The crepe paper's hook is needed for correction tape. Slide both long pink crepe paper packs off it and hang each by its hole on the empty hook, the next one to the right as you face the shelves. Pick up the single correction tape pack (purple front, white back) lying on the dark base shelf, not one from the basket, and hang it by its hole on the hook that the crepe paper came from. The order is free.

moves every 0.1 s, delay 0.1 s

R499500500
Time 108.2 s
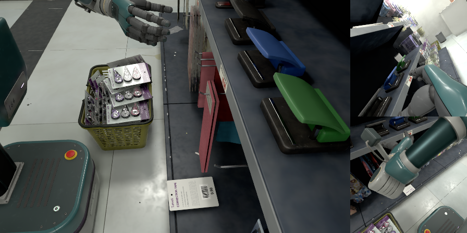C545 R495563397599516495496490401096t515488623i521606624m504606625r487607622l472604602e428515363

Rt500499499i500502499
Rt500492497i500509496m500505498r500503499
Rt499485492i500515491m500514492r500509495l499505497
Rt501479487i500522485m500517489r500515490l499511492
Rt501482487m500516488r500517487l498518484
Rt500490491i500511490m500509492r500512491l499514487
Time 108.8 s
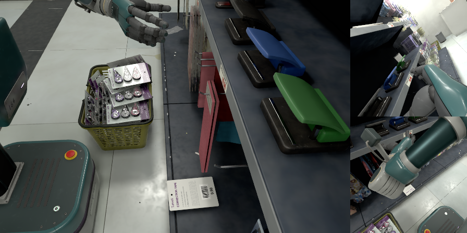C545 R495563397599516495496490401096t515474617i521618618m504618619r487615617l471609599e428515363

Ri500505494m500508493r500508494
Rt499499497r500506495l499504495
Ri500501498l499503496
R500501500503500501500e507502495
R501504499507500503500e517505487
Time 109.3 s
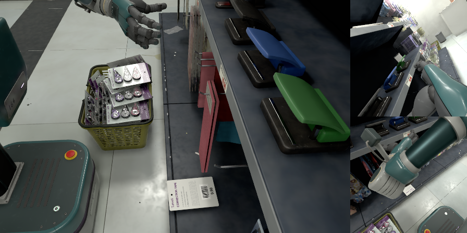C545 R495563397599516495496490401096t515464607i521629607m504630608r487630605l470623586e428515363

R502508499512501504500e528510479
R502511500517501505500e535516475
R502512501519501506500e537520473
R502511501519501506500e536523474
R501511502519501506500e533525476
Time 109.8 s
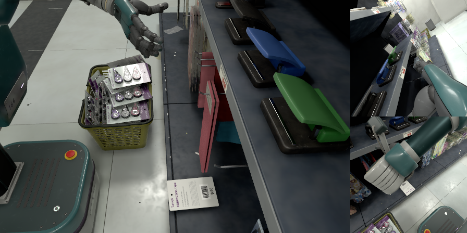C545 R496568397597525498495513401096t515464606i521630607m504631608r487631604l470623586e442521352

R500511503520502506500e522518481
R499510504520502506500e505504488
R499510505519502505500e494492491
R499510505519502505500e495493490
R499510505519502506500e503501486
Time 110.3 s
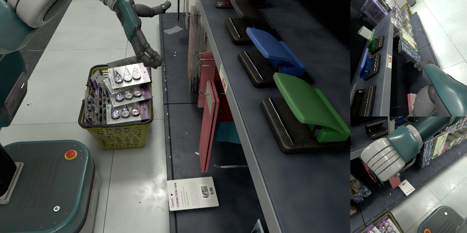C545 R497574399594535506489546412096t515464606i521630607m504631608r487631604l470623586e450526344

R499510505519502507500e509507483
R499511504519502507500e511510481
R500511504519502507500e511511480
R500511503519502506500
R500510503519502506500e513518477
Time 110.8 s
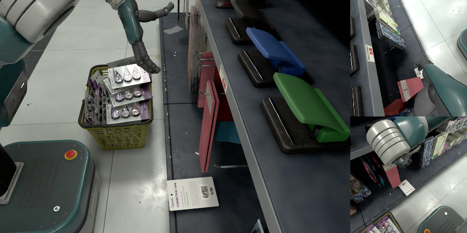C545 R497580402590542515478571433096t515464606i521630607m504631608r487631604l470623586e453529336

R500510503519502506500e514521476
R501511503520502507500
R501511503520502507500
R501512503519502506500
R501512503519502506500
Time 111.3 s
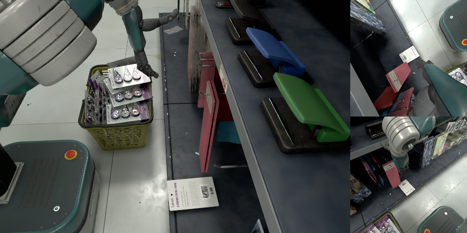C545 R497585403585545527466586463096t515464606i521630607m504631608r487631604l470623586e459538323

R501512503519501506500
R500513503519501506500
R500514503519501506500
R499514503520501506500
R499515503520501505500
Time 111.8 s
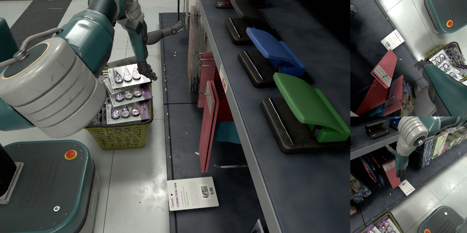C545 R498592405581542539456590495096t515464606i521630607m504631608r487631604l470623586e463550311

R499515503519501505500
R499515502519502505500e499526476
R498516501520503504500e497526476
R498516501520504504500
R499517501519504503500
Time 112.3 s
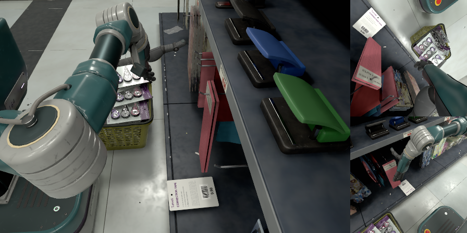C545 R497599407580534550448581528096t515464606i521630607m504631608r487631604l470623586e463563298

R501518500519505503500
R501519499519507502500
R502520498518508502500
R502520498518509501500
R504521499518510501500
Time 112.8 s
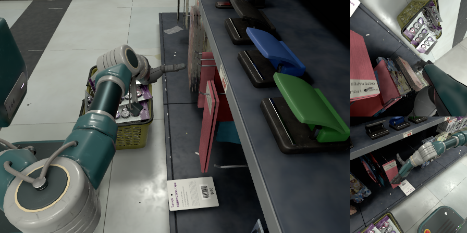C545 R498609406584521550449563559096t515464606i521630607m504631608r487631604l470623586e461581289

R504522500517510500500
R505522501517511500500
R505521502517511499500
R505518503515510499500e479564508
R503514504512508499500e473568514
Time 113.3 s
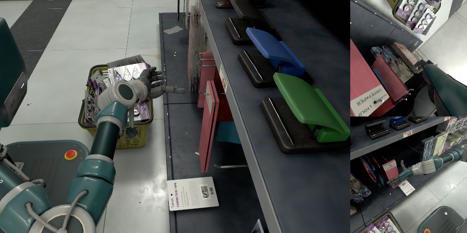C545 R502619406592508538462539584096t515464606i521630607m504631608r487631604l470623586e456610288

R502511503510507499500e463576523
R501512502510507499500e451583534
R502513500510508499500e437583547
R502515499511509500500e428574558
R501515498512510500500e426558562
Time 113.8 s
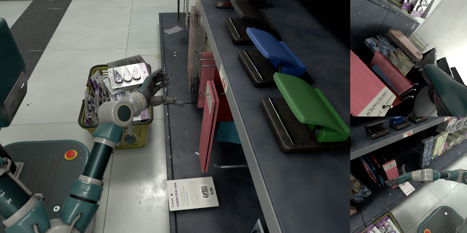C545 R504626406597501526474521594096t515464606i521630607m504631608r487631604l470623586e435649302

R501516497512510499500e430541561
R500514496510510499500e441526553
R499511497508508500500e456514540
R499507498506506500500e473506525
Re487502512
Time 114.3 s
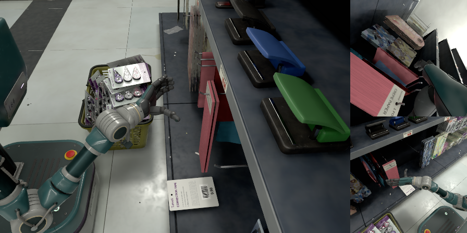C545 R505633403600499509491502600096t515464606i521630607m504631608r487631604l470623586e403669329

hold
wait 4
R499499501
hold
R499499501
hold
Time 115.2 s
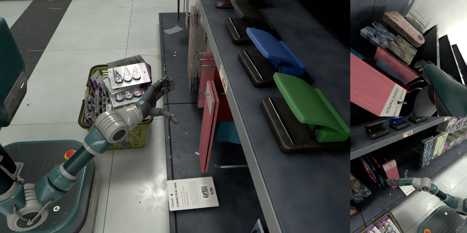C545 R504634402600498507493500600096t515464606i521630607m504631608r487631604l470623586e400669332

hold
R506504501t500502502i500498502m500497502r500498502l501497503
R514508502t500507507i500492507m500492507r500492507l502492508
R522512502500501500500t500512510i500488510m500488510r500488510l502490510
R526515502i500488509m500488509r500488509l501495505
R528514502t501509506i500495504m500494504r500495504l500498502
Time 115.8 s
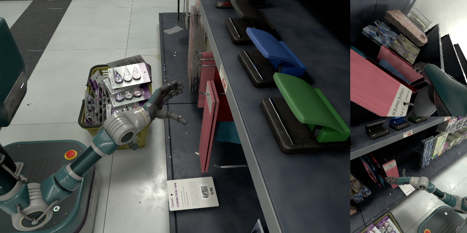C545 R511638403600499506494499600096t515472614i521621614m504622616r487622612l472613596e403669332

R527511502499501500500i500497502r500496503
R524506502t500497499m500499500
R520503502t500493495i500498501m500498501e520494497
R518501501t500498499i500498502m500498502
R516500501t500504501
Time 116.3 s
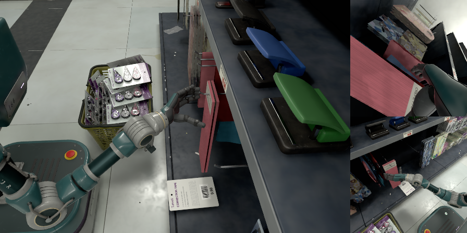C545 R524642404600499505495500600096t515473615i521616618m504616619r487616616l472612596e413666332

R514500501t500503502i500499501m500499501
R512499501t500503501
R507499501t503501501
Rt502502501
Rt499501500
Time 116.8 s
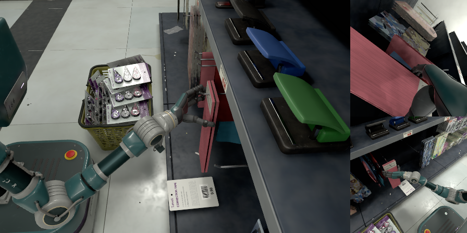C545 R530642404600499505495500600096t517478618i521615619m504615620r487616616l472612596e420664332

R499500500
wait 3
R500500500
hold
hold
R499500501
hold
Rt501502501i501496502m500496501r499496502l497501499
Rt502507503
Ri501496502m500496501r499496502
Rt500504502i500496502m500496501r500496501l497501499
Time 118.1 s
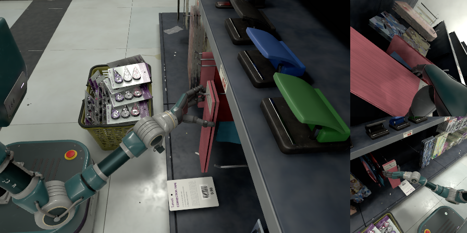C545 R530642404600499505495500600096t516481619i522612621m504612621r487613618l470611597e420664332

Rt499502501i500496501m500496501r500496501l498501499
Rt499502501i500496501m500496501r500496501l498501499
Rt500503501i500496501m500497501r500496501l499501499
Rt501504502i500496501m500497501r500496501l500501499
Rt501507502i499496501m500497501r501496501
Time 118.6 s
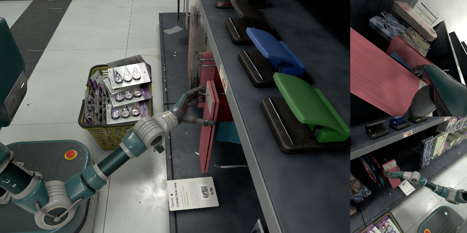C545 R530642404600499505495500600096t516487621i522607622m504607622r487608619l469608600e420664332

Rt501508502i499496501m500497501r501496501l500501499
Rt500508502m500497501r501496501
Rt500508502m500496501r500496501l499501499
Ri500497501
Rl500501499
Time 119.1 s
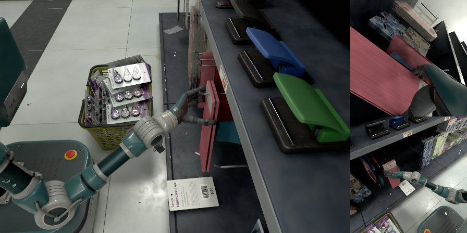C545 R530642404600499505495500600096t517489622i521606623m504605623r487604620l470605602e420664332

hold
R497499500500500502500
R495498501501501503500
R494498501501501504500
R494498501501501505500
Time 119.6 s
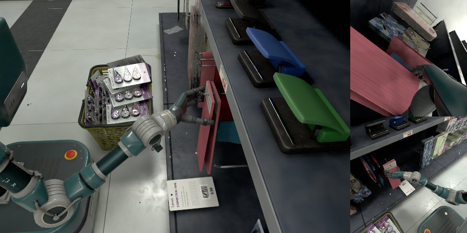C545 R529642404600502504496499600096t517489623i521606623m504604624r487604620l470604603e419664333

R494497501500501505500
R493497502500500505500
R493498501501500505500
R494498500501501505500
R495498501500501505500
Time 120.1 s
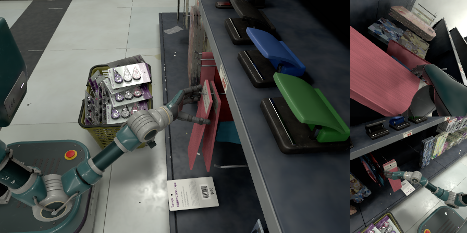C545 R526642404599511504496498600096t517489623i521606622m504604624r487604620l471604603e416665337

R495498501500501504500
hold
hold
hold
hold
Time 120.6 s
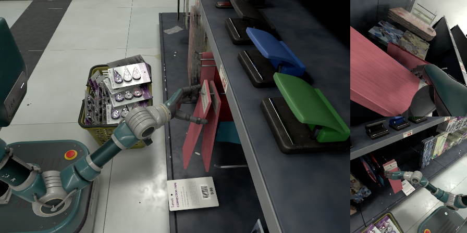C545 R524642404599516503498497600096t517489623i521606622m504604624r487604620l470604603e414665341

hold
Re502499496
hold
Re499493496
R499500501e497489496
Re496486495
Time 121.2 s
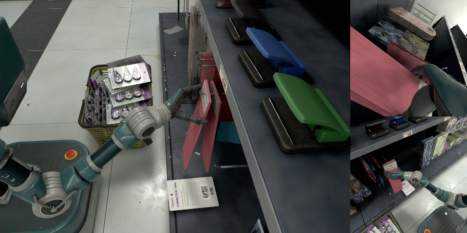C545 R525641404599516503498497600096t517489623i521606623m504604624r487604620l470604603e415664340

Re496485495
Re496483495
Re496481494
Re496480494
Re497479494
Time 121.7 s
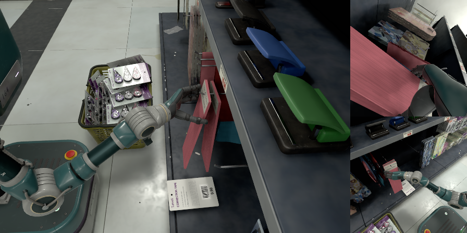C545 R524641405599516503498497600096t517489623i521606623m504604624r487604620l470604602e412656337

Re498480494
Re498481494
Re499482495
Re500484496
Re500487496
